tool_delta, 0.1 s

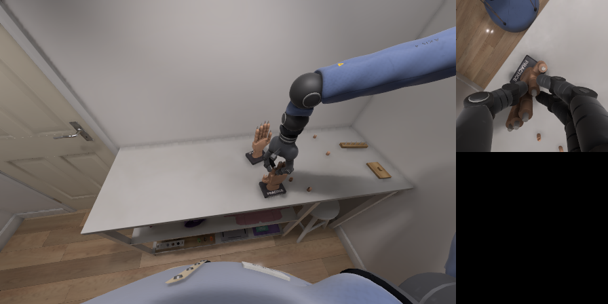R 207 554 394, -1 100 -2, -68 0 73, 13, tips 0 -18 177, 15 16 179, -15 17 178. Base. Camera 1608, 0 75 67, 100 0 0

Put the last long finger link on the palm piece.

R500500500500500500508t500497500i500505500m500504500 B500500500
